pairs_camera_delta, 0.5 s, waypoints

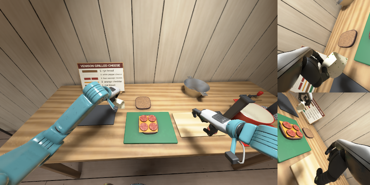R 288 147 443, 5 50 86, -38 -79 48, 34, tips 15 13 110, 15 81 111, 6 44 74. L -151 45 565, -23 56 80, -38 70 -60, 0, tips 18 -39 105, 20 -55 108, 6 -45 63. Base. Camera 553, 0 -76 -66

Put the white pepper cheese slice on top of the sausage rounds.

R: position x=+0 y=+0 z=+0 grip=-1 thumb thumb_x=+0 thumb_y=+1 thumb_z=-1 index index_x=+0 index_y=+0 index_z=+0 middle middle_x=+0 middle_y=+0 middle_z=+0 | L: position x=+126 y=+15 z=-35 rotation rx=+0.8 ry=+26.4 rz=+20.2 grip=+1 thumb thumb_x=+1 thumb_y=-6 thumb_z=-3 index index_x=+0 index_y=+6 index_z=-3 middle middle_x=+0 middle_y=+0 middle_z=+0 | base forward=+0 left=+0 turn_left=+0.0
